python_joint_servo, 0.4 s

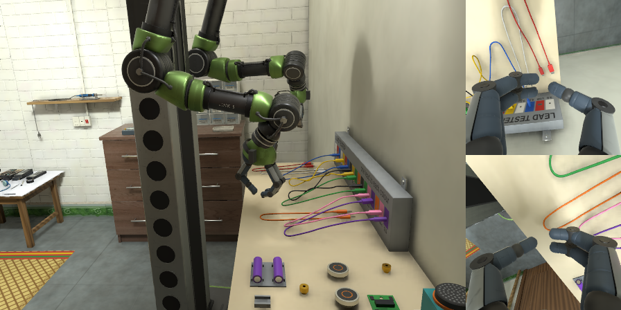R joints -3 -28 106 15 -115 24, 196 -188 862, -1 0 -100, 95 -32 0, 17, tips 0 -17 129, 12 17 131, -12 16 130. L joints -9 -29 122 -40 -92 -91, 282 258 952, 0 -1 -100, 15 99 -1, 13, tips 0 15 129, 12 -14 131, -12 -15 131. Torso joints 801. Base. Camera 321 -1067 1225, -21 94 -27, 98 20 -5
right.servo_j([-0.058, -0.487, 1.844, 0.268, -2.008, 0.416])
right.gripper.move(0.017)
right.move_thumb(0.000, -0.017, 0.129)
right.move_index(0.012, 0.017, 0.131)
right.move_middle(-0.012, 0.016, 0.130)
left.servo_j([-0.165, -0.510, 2.127, -0.694, -1.614, -1.586])
left.gripper.move(0.013)
left.move_thumb(0.000, 0.015, 0.129)
left.move_index(0.012, -0.014, 0.131)
left.move_middle(-0.012, -0.015, 0.131)
torso.move(0.801)
base.move(0.000, 0.000, 0.000)

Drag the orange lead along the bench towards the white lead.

right.servo_j([-0.058, -0.480, 1.808, 0.265, -1.981, 0.408])
right.gripper.move(0.016)
left.servo_j([-0.165, -0.508, 2.125, -0.694, -1.614, -1.586])
left.move_index(0.012, -0.015, 0.130)
